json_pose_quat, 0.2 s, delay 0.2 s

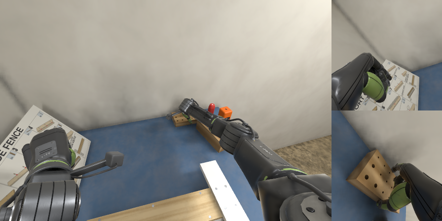R 661 -480 831, -4 -41 -91, 97 -23 6, 51, tips 15 11 125, 16 108 119, 6 45 63, -10 43 56, -22 42 51. L 439 73 1117, 57 7 -82, -81 -11 -57, 0, tips 21 -44 80, 17 -48 124, 6 -44 75, -10 -40 66, -22 -38 59. Base. Camera 101 -41 1447, 69 -35 -63, -45 -89 0
{"right": {"position": [0.661, -0.480, 0.831], "rotation": [0.152, 0.770, 0.602, -0.147], "gripper": 0.051, "thumb": [0.015, 0.011, 0.125], "index": [0.016, 0.108, 0.119], "middle": [0.006, 0.045, 0.063], "ring": [-0.010, 0.043, 0.056], "little": [-0.022, 0.042, 0.051]}, "left": {"position": [0.439, 0.073, 1.117], "rotation": [0.223, -0.719, 0.627, -0.200], "gripper": 0.000, "thumb": [0.021, -0.044, 0.080], "index": [0.017, -0.048, 0.124], "middle": [0.006, -0.044, 0.075], "ring": [-0.010, -0.040, 0.066], "little": [-0.022, -0.038, 0.059]}, "base": [0.000, 0.000, 0.000]}

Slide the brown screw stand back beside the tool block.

{"right": {"position": [0.660, -0.479, 0.834], "rotation": [0.153, 0.770, 0.602, -0.146], "gripper": 0.044, "thumb": [0.015, 0.020, 0.124], "index": [0.017, 0.065, 0.125], "middle": [0.006, 0.046, 0.059], "ring": [-0.010, 0.044, 0.054], "little": [-0.022, 0.043, 0.049]}, "left": {"rotation": [0.223, -0.719, 0.627, -0.201], "thumb": [0.022, -0.044, 0.080], "index": [0.017, -0.047, 0.125], "middle": [0.006, -0.043, 0.075], "ring": [-0.010, -0.040, 0.067], "little": [-0.022, -0.038, 0.060]}}
